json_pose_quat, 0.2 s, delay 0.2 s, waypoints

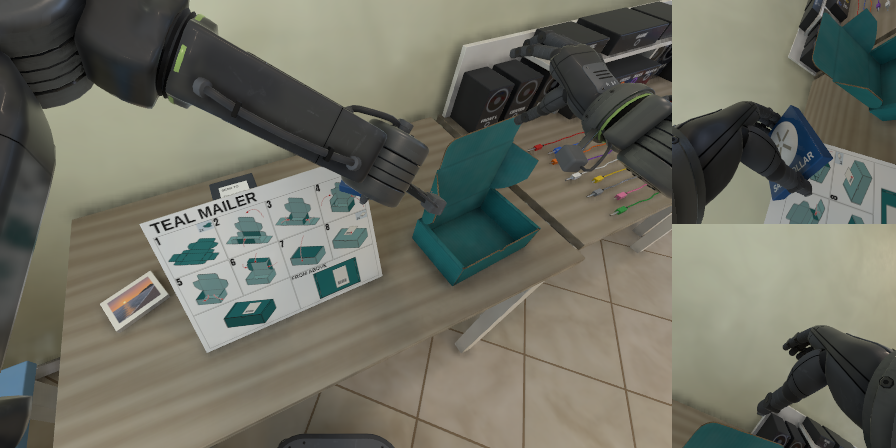R 557 -264 1252, 74 25 -62, 60 17 78, 77, tips 13 -6 105, 18 84 105, 4 84 105, -10 84 102, -23 83 88. L 512 -63 1128, 31 18 -93, -91 33 -24, 81, tips 12 9 103, 18 -87 104, 3 -85 105, -11 -86 102, -23 -84 88. Base. Head 0 52. Camera 129 -2 1485, 61 0 -79, 0 -100 0
{"right": {"position": [0.557, -0.264, 1.252], "rotation": [0.250, 0.538, 0.722, 0.357], "gripper": 0.077, "thumb": [0.013, -0.006, 0.105], "index": [0.018, 0.084, 0.105], "middle": [0.004, 0.084, 0.105], "ring": [-0.010, 0.084, 0.102], "little": [-0.023, 0.083, 0.088]}, "left": {"position": [0.512, -0.063, 1.128], "rotation": [0.182, -0.577, 0.796, -0.021], "gripper": 0.081, "thumb": [0.012, 0.009, 0.103], "index": [0.018, -0.087, 0.104], "middle": [0.003, -0.085, 0.105], "ring": [-0.011, -0.086, 0.102], "little": [-0.023, -0.084, 0.088]}, "base": [0.000, 0.000, 0.000], "head": [0.000, 0.906]}

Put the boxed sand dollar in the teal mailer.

{"right": {"position": [0.555, -0.264, 1.253], "rotation": [0.249, 0.540, 0.722, 0.355], "gripper": 0.076, "thumb": [0.013, -0.005, 0.105], "little": [-0.023, 0.084, 0.088]}, "left": {"position": [0.512, -0.064, 1.129], "rotation": [0.183, -0.577, 0.796, -0.022], "gripper": 0.068, "thumb": [0.012, -0.009, 0.106], "index": [0.018, -0.078, 0.106], "middle": [0.004, -0.078, 0.106], "ring": [-0.011, -0.080, 0.103]}, "base": [0.014, 0.003, -0.056], "head": [0.008, 0.906]}
